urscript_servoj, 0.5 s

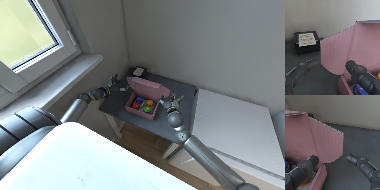R joints 26 19 -69 99 26 -41 120, 600 78 177, 83 39 -40, 43 -90 0, 43, tips 0 -32 145, 23 102 129, 0 29 147, -23 102 129. L joints -14 32 18 96 -35 2 119, 588 407 176, 91 -31 -28, -32 -95 0, 43, tips 0 31 145, 23 -103 129, 0 -30 147, -23 -103 129. Torso joints 914. Base. Head 26 52. Camera 122 35 783, 55 27 -79, 44 -90 0
servoj([0.4493, 0.3340, -1.2126, 1.7192, 0.4511, -0.7163, 2.0921]) # right
rq_move(167) # right
set_thumb([0.000, -0.032, 0.145]) # right
set_index([0.023, 0.102, 0.129]) # right
set_middle([0.000, 0.029, 0.147]) # right
set_ring([-0.023, 0.102, 0.129]) # right
servoj([-0.2368, 0.5530, 0.3069, 1.6701, -0.6031, 0.0323, 2.0746]) # left
rq_move(167) # left
set_thumb([0.000, 0.031, 0.145]) # left
set_index([0.023, -0.103, 0.129]) # left
set_middle([0.000, -0.030, 0.147]) # left
set_ring([-0.023, -0.103, 0.129]) # left
set_torso([0.914])
set_base([0.000, 0.000, 0.0000])
set_head([0.4540, 0.9090])

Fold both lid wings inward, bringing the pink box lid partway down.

servoj([0.5171, 0.2637, -1.1778, 1.5707, 0.3039, -0.6479, 2.1758]) # right
rq_move(166) # right
set_thumb([0.000, -0.032, 0.146]) # right
set_middle([0.000, 0.030, 0.147]) # right
servoj([-0.1041, 0.5484, 0.2133, 1.5836, -0.6088, 0.0078, 2.0480]) # left
set_head([0.4527, 0.9079])
